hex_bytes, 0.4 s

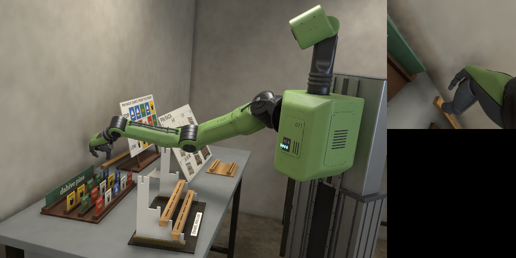R -363 475 1392, 6 83 55, -97 -8 24, 18, tips 20 20 125, 21 72 126, 6 34 76, -9 33 68. Base. Camera 552, 2 23 97, 100 -7 0

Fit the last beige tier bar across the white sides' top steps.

7E982E8F88038267FCD0E800800800800800800800800800800800800800800800
